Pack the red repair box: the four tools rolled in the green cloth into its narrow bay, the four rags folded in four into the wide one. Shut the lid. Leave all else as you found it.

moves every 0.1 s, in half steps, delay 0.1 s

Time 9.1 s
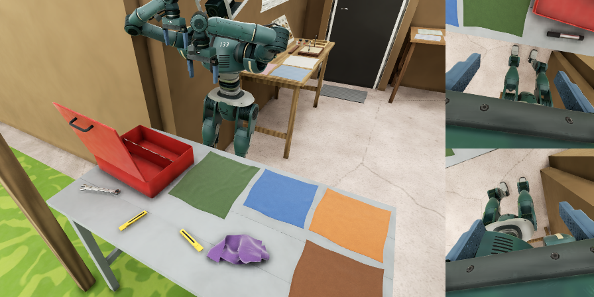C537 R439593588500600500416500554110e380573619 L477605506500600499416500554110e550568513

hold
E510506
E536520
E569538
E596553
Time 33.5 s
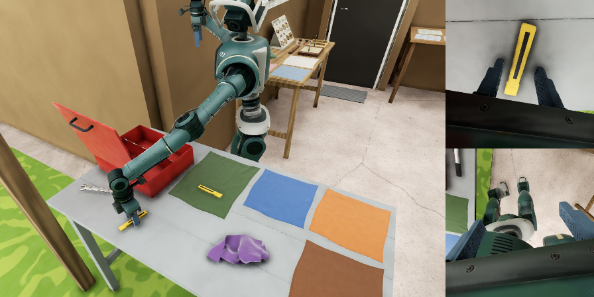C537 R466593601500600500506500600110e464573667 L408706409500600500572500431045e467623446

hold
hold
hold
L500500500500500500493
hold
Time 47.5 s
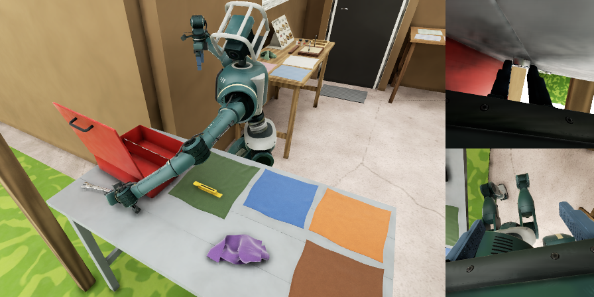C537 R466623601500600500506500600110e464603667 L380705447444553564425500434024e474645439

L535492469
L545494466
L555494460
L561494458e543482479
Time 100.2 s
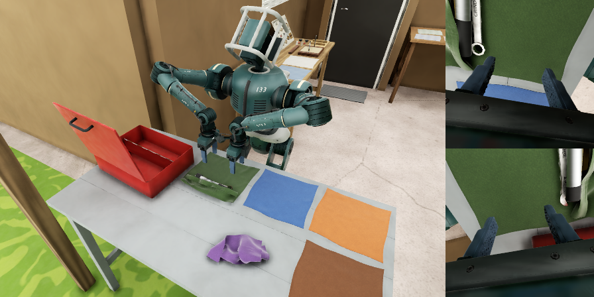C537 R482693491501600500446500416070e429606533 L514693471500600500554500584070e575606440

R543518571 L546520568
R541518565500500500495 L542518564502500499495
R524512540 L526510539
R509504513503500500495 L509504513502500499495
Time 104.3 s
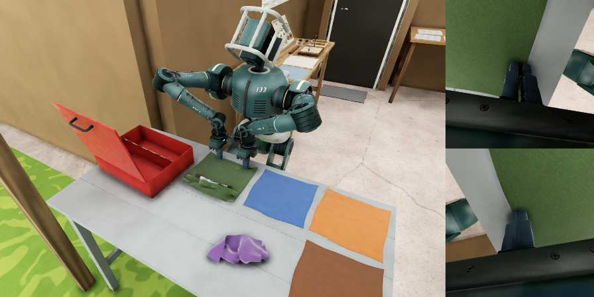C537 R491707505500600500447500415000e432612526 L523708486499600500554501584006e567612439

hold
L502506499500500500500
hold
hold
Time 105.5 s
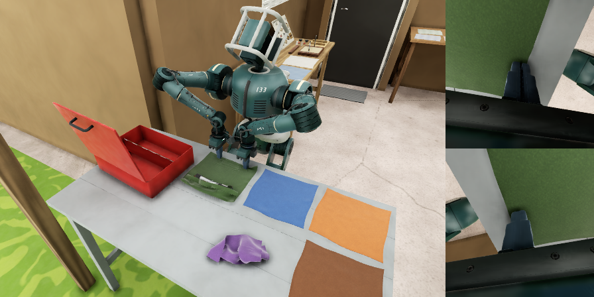C537 R491705505500600500447500415005e431610527 L523708486499600500554500584002e567612439

R498500494
R498500494500500500515
R498500494
R496502495
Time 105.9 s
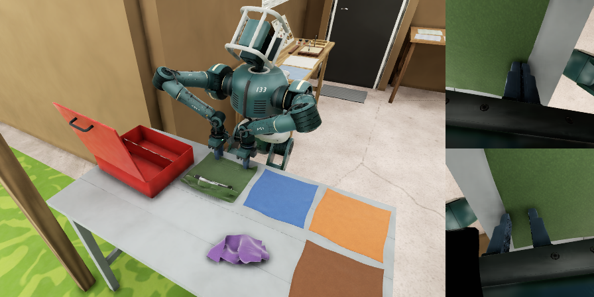C537 R490705504500600500447500415033e431610527 L523708486499600500554500584002e567612439

R497506497
R499508498
R500510500
R500510500
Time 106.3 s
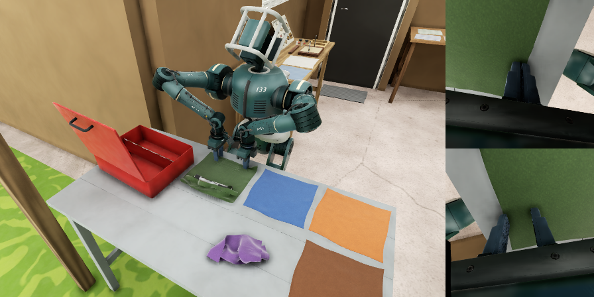C537 R490706503500600500447500415033e431611527 L523708486499600500554500584002e567612439

R500510500
R502506499
R502504499
hold
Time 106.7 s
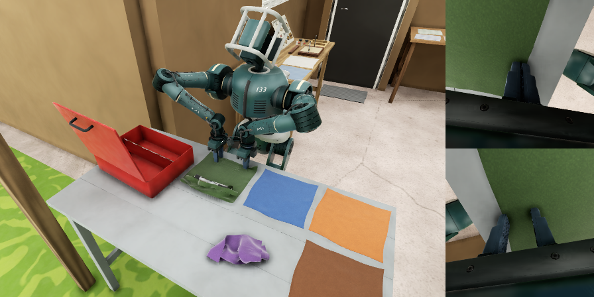C537 R490707503500600500447500415033e431612526 L523708486499600500554500584002e567612439

hold
R500502500500500500495
hold
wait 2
R500502500500500500496
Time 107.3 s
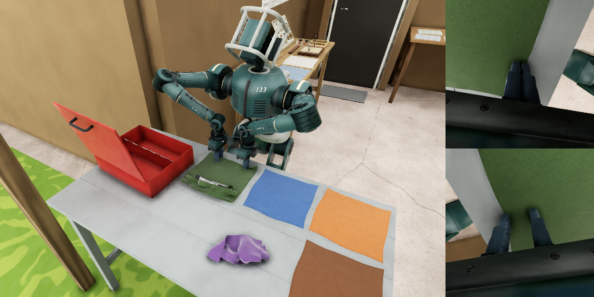C537 R490707503500600500447500415028e431612526 L523708486499600500554500584002e567612439

hold
hold
hold
R500502500500500500495
hold
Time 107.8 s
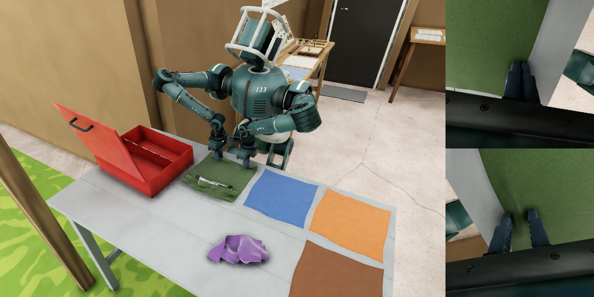C537 R490707503500600500447500416020e431612526 L523708486499600500554500584002e567612439

hold
hold
R501502502500500500497
hold
hold
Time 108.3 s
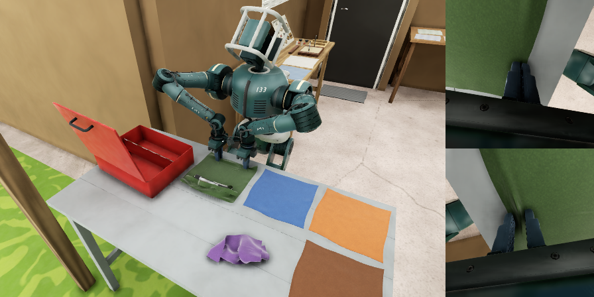C537 R490707503500600500446500416017e431612526 L523708486499600500554500584002e567612439

hold
R500502500500500500495
R501502502
hold
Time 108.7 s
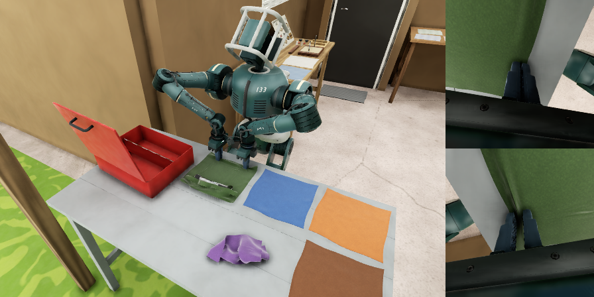C537 R490707504500600500446500416012e431612526 L523708486499600500554500584002e567612439

hold
R500502500500500500497
R500502500500500500504
R500504500500500500504
R500502500500500500504
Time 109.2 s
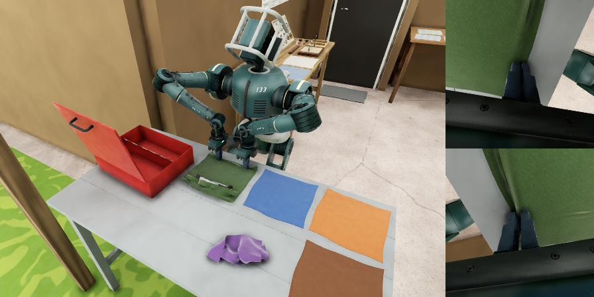C537 R490707504500600500446500416003e431612526 L523708486499600500554500584002e567612439

R500502500500500500504
hold
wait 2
R497482497497500503500 L499484496497500500500
R493460492495500504500 L495460491494500502500
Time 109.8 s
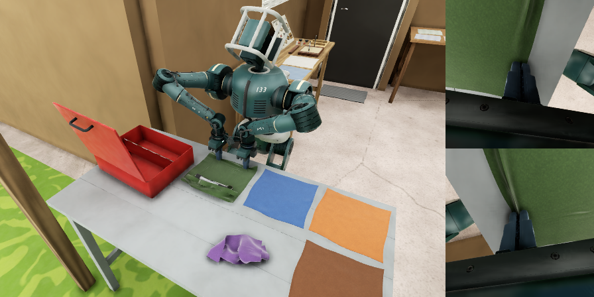C537 R490706503500600499446499416002e431611527 L523706485499600499554501584002e567611440

R492448491493500504500e503456521 L494446490493500504500
R494446490493500504500e503458521 L495442488493500504500
R491448487494500505500e500466521 L494446487493500504500
R488452484495500504500e498472523 L490448482495500504500
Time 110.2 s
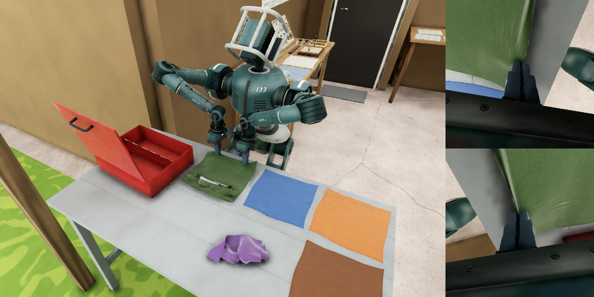C537 R488695501497600494447493416002e431603532 L522694483496600494553507584002e572603442

R486454478495500504500 L486450478495500504500
R483456475495500504500 L484452472494500502500
R482460473497500503500 L481456472496500501500
R481460472497500503500 L478456469497500503500
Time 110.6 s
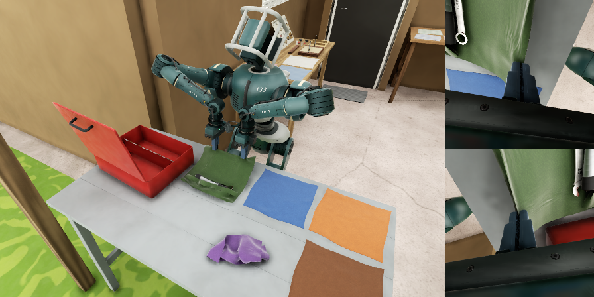C537 R485685496494599491447489416002e430599536 L518684477494599491553511584002e577598443

R481462469 L480460467e518482508
R480462467498500501500 L480462465e515484508
R478466466 L476464463e508494503
R477472464502500499500 L474468461502500499500e504502499
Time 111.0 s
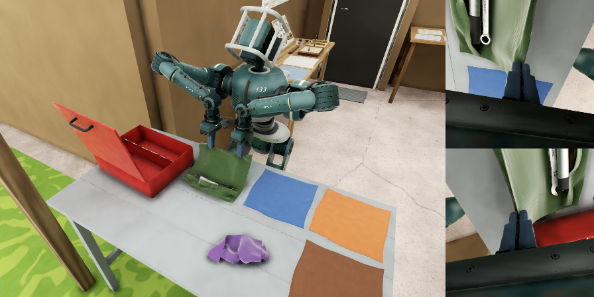C537 R481677489494599490447488416002e430597539 L513675470493599490553512584002e581596444

R477476462505500496500 L475474459505500496500e497506497
R476480460506500495500 L473478457506500495500e493508495
R474484461507500496500 L472482458507500496500e489508496
R473484460507500496500 L472482458507500496500
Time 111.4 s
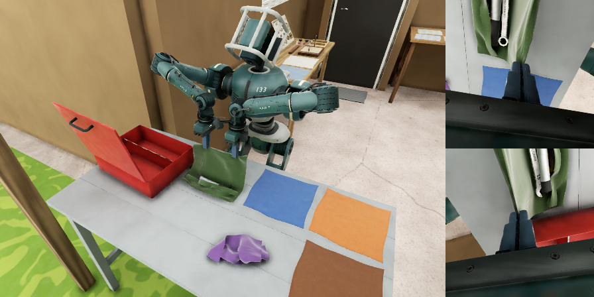C537 R475673480497600495447494416002e429598538 L508670461496600495553507584002e579597444

R475486459507500496500 L473486457506500495500
R475490459506500495500 L472490456506500495500
R473498457506500495500e509510479 L471498454507500496500
R473506457507500496500 L471506454507500496500
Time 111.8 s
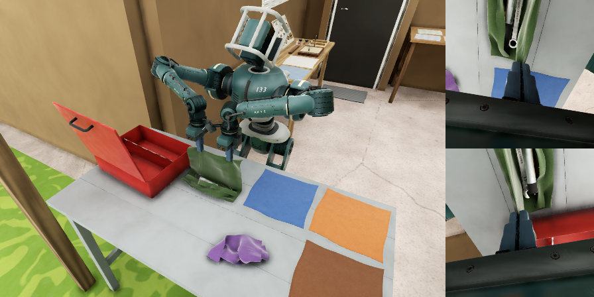C537 R470671472501600500447500415002e430601534 L502668451500600500554500584002e575600442

R473512457506500498500 L472512456505500496500
R475516459505500496500 L472518458503500497500e469518498
R475518459503500497500 L470520457503500497500e467518499
R475520459504500499500 L472520456506500498500e465522499
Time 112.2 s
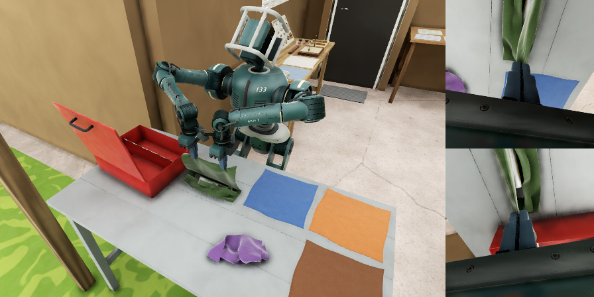C537 R464674462503600504447505416002e433606528 L495672442503600504553495584002e568605442

R476520460504500499500 L473522457506500498500
R476518463503500497500 L476520460
R485510476503500497500 L485512476502500499500
R495504491
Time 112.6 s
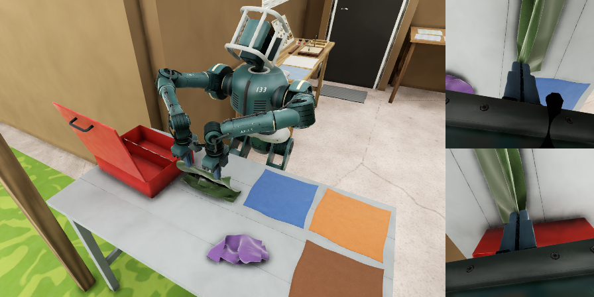C537 R459677455505600508447509416002e436611522 L491676434505600507553491584002e562610441

hold
L500498500
hold
hold
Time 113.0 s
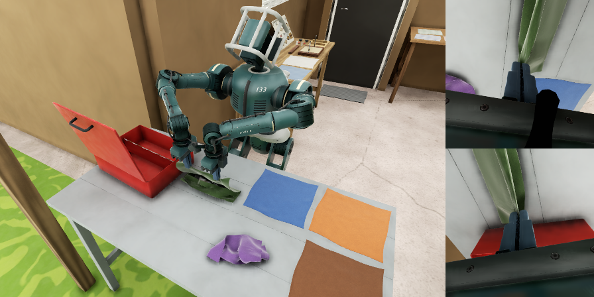C537 R459677455505600508447509416002e436611522 L491676434505600507553491584002e561610442

L500500500
R500498500
hold
hold
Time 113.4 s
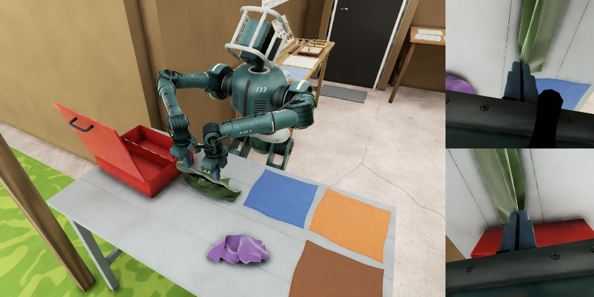C537 R459677455505600508447509416002e436611522 L491676434505600507553491584002e561610442

hold
R499502498500500500490 L499502498500500500490
R495514491502500499500 L494514490502500499500
R491526484505500496500 L489528481505500496500
R487532479506500498500 L486534478506500495500
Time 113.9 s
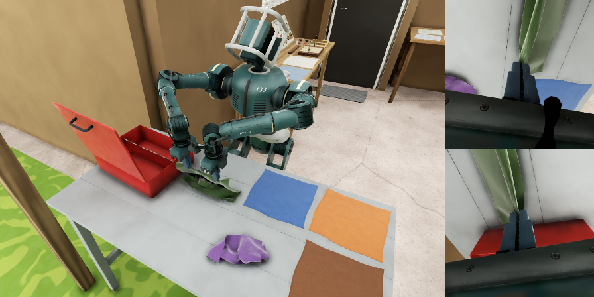C537 R459679454506599508447510416002e437614520 L490677433505600508553490584001e559613442

R486532478506500498500 L484536479506500498500
R487534479505500496500 L487534479506500498500
R489534481505500496500 L487536479505500496500
R490536482506500498500e523526477 L487538482505500496500
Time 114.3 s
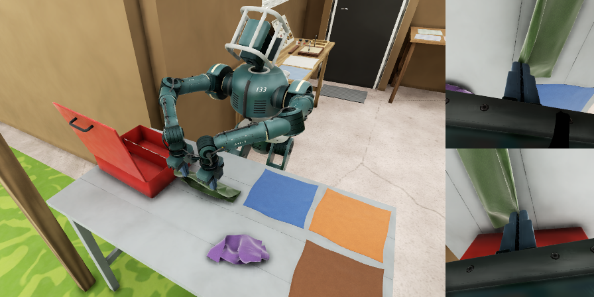C537 R456686449509599513447515416002e440621515 L487685428508599513553485584001e552620442

R491536487506500498500e523526478 L490540485506500498500
R494538490505500496500e518528481 L492542488504500499500
R495540491503500497500 L494542490503500497500
R495540491503500497500 L495542491503500497500
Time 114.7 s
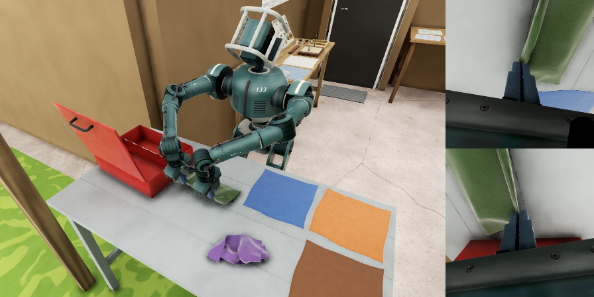C537 R454694447511598517448520417002e444627510 L485694425510598517552481583001e547627444

R496542493504500499500 L496544493503500497500
R496540493504500499500 L496542493503500497500
R495538494503500497510 L495540494503500497510
R496522495503500497508 L495526494503500497509
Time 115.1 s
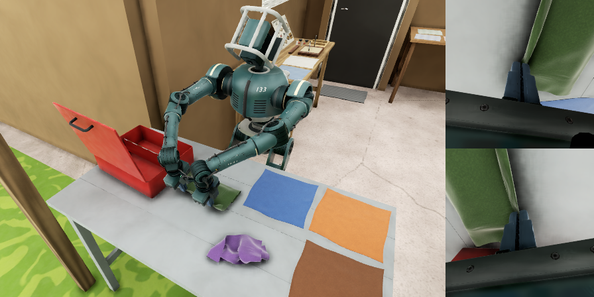C537 R453703445512597520448523418002e449634507 L484703423512597519552477582001e542635447

R497508497502500499517 L496510495502500499515
R500500497
R499498498498500501515 L500496497498500501510
R498484494495500504500 L498484494495500504500e509478492
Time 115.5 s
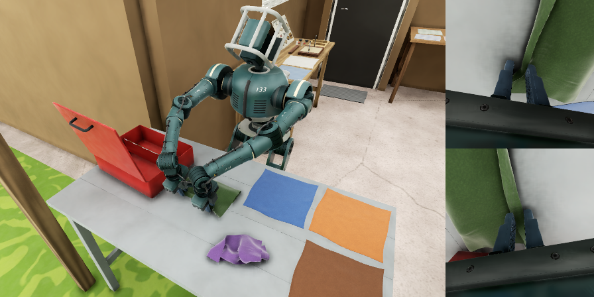C537 R453705444513597520448524418023e450636506 L483705423513597520552476582024e540636448

R495468491491500505506 L495468491491500505506
R496460493490500506500 L495460494488500508500
R498462501488500508518 L500462500488500508518
R511464519488500508500 L516464521490500506500
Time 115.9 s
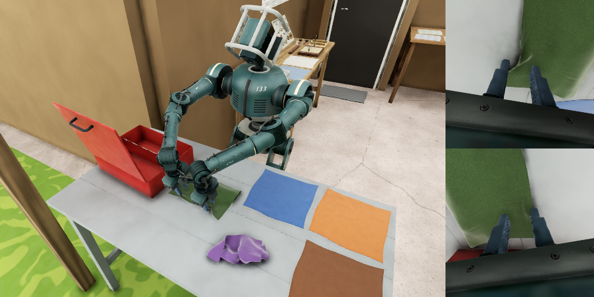C537 R452699443509599514447517417035e445628509 L482699421509599514553484583035e545628445

R525466541490500506527e448440547 L529464546490500506528e567438476
R536466556490500506500 L539464564490500506500
R538468565490500506528 L545468570490500506528
R541470565490500506500 L545470570490500506500
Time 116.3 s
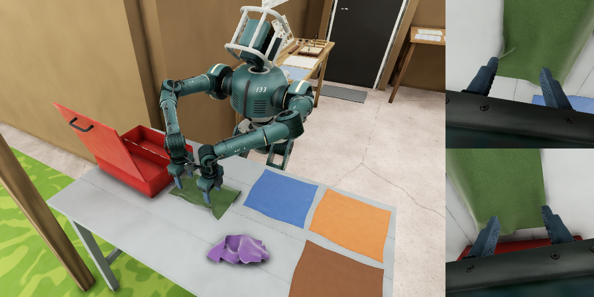C537 R458691452504600506447507416071e435616520 L489691431504600505553494584071e560616440

R539472564492500507500e477454544 L543472568491500505500e554454498
R528480544495500504500e490466528 L531480548e533468501
hold
R501502502 L500502503
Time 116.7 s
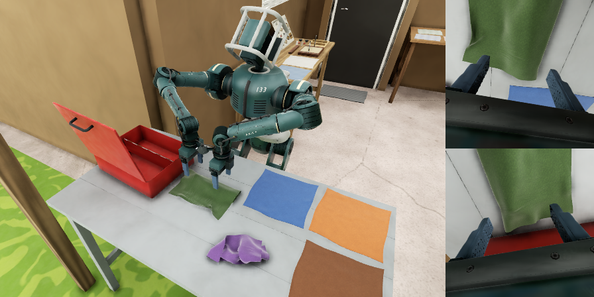C537 R464686463500600499446499416086e432609527 L496686443500600499553501585085e568609440

hold
hold
hold
R510520496500500500509 L494518508500500500509
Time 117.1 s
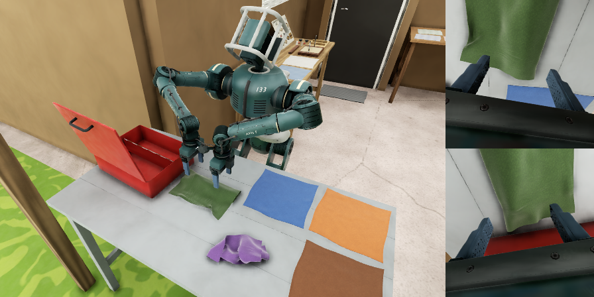C537 R464686463500600500446500416086e432609527 L496686443500600500553500585085e568609440

R520538496500500500514 L489538518500500500515
R521546497 L489546518
R516544497 L492544512
R509542498 L495542507
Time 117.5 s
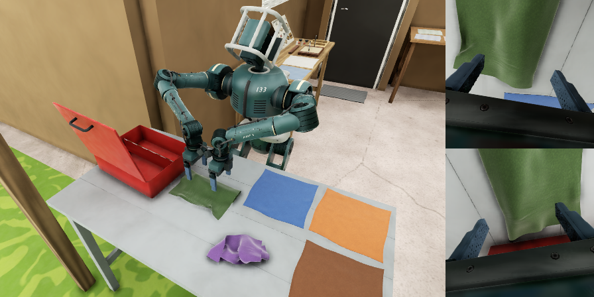C537 R468694462500600500446500416100e433614523 L494694446500600500553500585100e564614440

R503540500e503516492 L497542503e489516499
R500542500e503516492 L500542500e489514499
R500540500e502516493 L500540500
R500528500 L499528498
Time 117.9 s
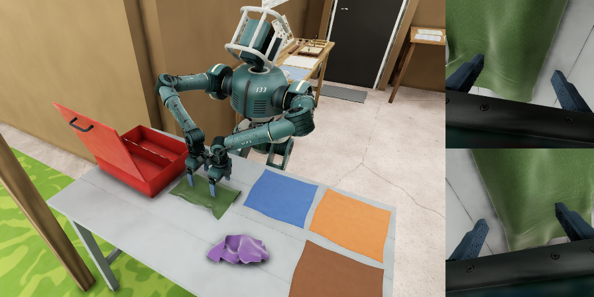C537 R469703462500600500446500416100e434618521 L494703446500600500553500585100e561617439

R500518500 L500518500
R500512500 L500512500
R500510500 L500510500
hold
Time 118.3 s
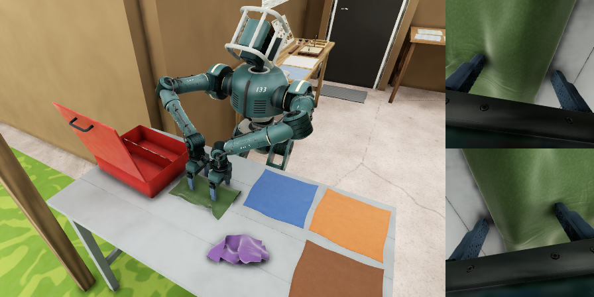C537 R469707462500600500446500416100e434620520 L494707446500600500553500585100e561619439

hold
hold
R499500498500500500496 L499500498500500500496
hold
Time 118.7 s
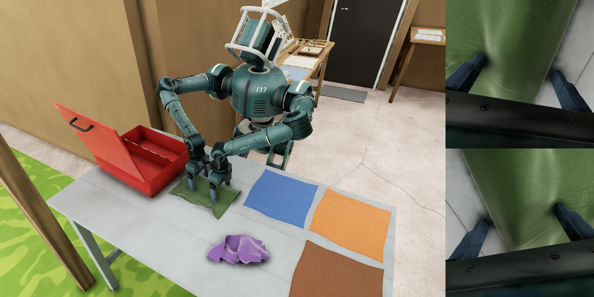C537 R469707462500600500446500416097e434620520 L494707446500600500553500585100e561619439

R499500498500500500496 L499500498
R499500498500500500496 L499500498500500500496
R497500497500500500496 L497500497
R497500497500500500496 L497500497500500500496
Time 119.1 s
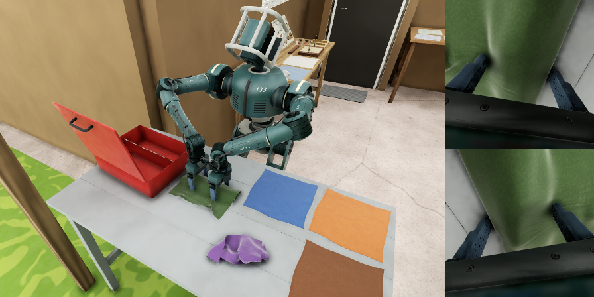C537 R468707461500600500446500416089e434620520 L493707446500600500553500585092e560620439

R499500498500500500496
R500500497500500500496 L500500497500500500496
R500500497500500500496
R499498498500500500496 L499500496500500500496
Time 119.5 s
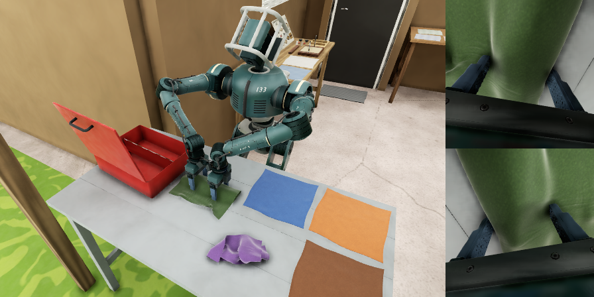C537 R468707461500600500446500416081e434620520 L493707445500600500553500585084e560620439

R497498497500500500496
R497500497500500500496 L499500498500500500496
R499500498500500500496 L499500498
R500500500500500500496 L499500498500500500496
